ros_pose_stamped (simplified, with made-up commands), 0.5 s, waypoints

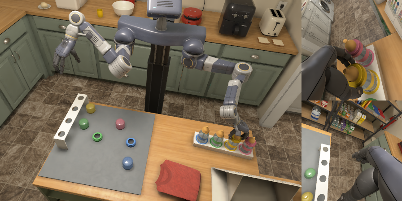R 401 -413 405, 0 0 -100, 91 -42 0, 96, tips 15 -12 123, 21 106 124, 4 106 125, -13 107 122, -28 104 102. L 449 526 129, 0 0 -100, 25 -97 0, 55, tips 15 -11 124, 24 -81 125, 6 -81 125, -10 -40 66, -21 -39 59. Base. Camera 1198 104 1113, -68 -7 -73, -17 98 7
right_pose: {position: {x: 0.4007, y: -0.4132, z: 0.4049}, orientation: {x: -0.844, y: -0.536, z: -0.002, w: 0.001}}
right_gripper: {position: 0.0960}
right_thumb: {thumb_x: 0.0150, thumb_y: -0.0120, thumb_z: 0.1231}
right_index: {index_x: 0.0211, index_y: 0.1057, index_z: 0.1242}
right_middle: {middle_x: 0.0040, middle_y: 0.1063, middle_z: 0.1253}
right_ring: {ring_x: -0.0125, ring_y: 0.1067, ring_z: 0.1216}
right_little: {little_x: -0.0281, little_y: 0.1044, little_z: 0.1022}
left_pose: {position: {x: 0.4492, y: 0.5264, z: 0.1293}, orientation: {x: -0.992, y: -0.128, z: -0.001, w: 0.001}}
left_gripper: {position: 0.0550}
left_thumb: {thumb_x: 0.0150, thumb_y: -0.0112, thumb_z: 0.1245}
left_index: {index_x: 0.0235, index_y: -0.0811, index_z: 0.1253}
left_middle: {middle_x: 0.0059, middle_y: -0.0813, middle_z: 0.1251}
left_ring: {ring_x: -0.0096, ring_y: -0.0400, ring_z: 0.0661}
left_little: {little_x: -0.0213, little_y: -0.0386, little_z: 0.0592}
base: {forward: 0.0000, left: 0.0000, turn_left: 0.000}

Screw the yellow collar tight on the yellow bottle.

right_pose: {position: {x: 0.4003, y: -0.4127, z: 0.4052}, orientation: {x: -0.844, y: -0.536, z: -0.002, w: 0.001}}
left_pose: {position: {x: 0.4479, y: 0.5262, z: 0.1288}, orientation: {x: -0.991, y: -0.132, z: 0.002, w: -0.001}}
left_gripper: {position: 0.0362}
left_thumb: {thumb_x: 0.0170, thumb_y: -0.0381, thumb_z: 0.1201}
left_index: {index_x: 0.0227, index_y: -0.0675, index_z: 0.1239}
left_middle: {middle_x: 0.0058, middle_y: -0.0692, middle_z: 0.1228}
left_ring: {ring_x: -0.0096, ring_y: -0.0405, ring_z: 0.0636}
left_little: {little_x: -0.0203, little_y: -0.0387, little_z: 0.0560}
base: {forward: -0.0002, left: 0.0003, turn_left: 0.001}
